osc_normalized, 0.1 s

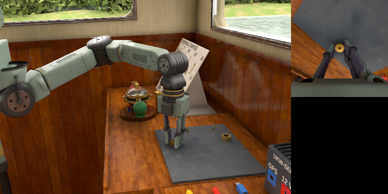R 710 -170 849, 0 0 -100, 65 -76 0, 25. Base. Camera 437 -937 1266, 22 92 -32, 97 -25 -4

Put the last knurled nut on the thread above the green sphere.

[0.000, 0.000, 0.012, 0.000, 0.000, 0.000, 0.74, 0.000, 0.000, 0.000]
